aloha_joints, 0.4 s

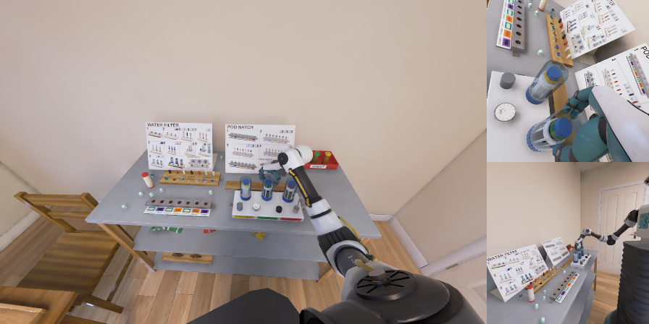R joints 22 31 96 48 -84 -24, 518 -350 154, -1 0 -100, 86 51 -1, 49, tips 14 15 124, 24 79 125, 6 78 125, -10 41 62, -21 40 56. Torso joints 461. Base. Head -22 40. Camera 70 -39 723, 71 -29 -64, -38 -93 0
[0.383, 0.545, 1.676, 0.846, -1.466, -0.421, 0.51, 0.014, 0.015, 0.124, 0.024, 0.079, 0.125, 0.006, 0.078, 0.125, -0.010, 0.041, 0.062, -0.021, 0.040, 0.056, 0.461, 0.000, 0.000, 0.000, -0.386, 0.698]

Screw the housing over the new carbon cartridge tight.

[0.334, 0.274, 1.768, 0.053, -1.498, 0.362, 0.35, 0.018, 0.051, 0.115, 0.022, 0.059, 0.122, 0.005, 0.058, 0.120, -0.010, 0.041, 0.058, -0.021, 0.040, 0.053, 0.461, 0.000, 0.000, 0.000, -0.387, 0.698]
